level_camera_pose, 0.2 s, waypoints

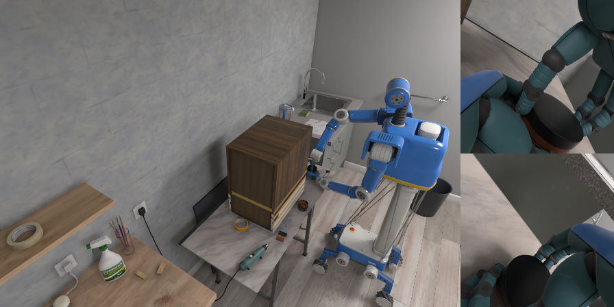R 602 1367 1779, 0 100 0, 34 0 94, 67, tips 16 4 125, 22 87 125, 4 86 125. L 601 1396 1774, 26 25 93, 96 -1 -26, 64, tips 15 -8 124, 22 -87 125, 5 -87 125. Base. Camera 2174, -2 56 83, 100 3 0
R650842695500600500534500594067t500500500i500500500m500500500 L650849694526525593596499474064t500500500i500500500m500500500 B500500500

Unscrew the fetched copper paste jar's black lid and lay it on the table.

R651842695500600500508500600052t502545490i499471496m500484498 L650849694525525594597499474049t502458490i499529495m500516497
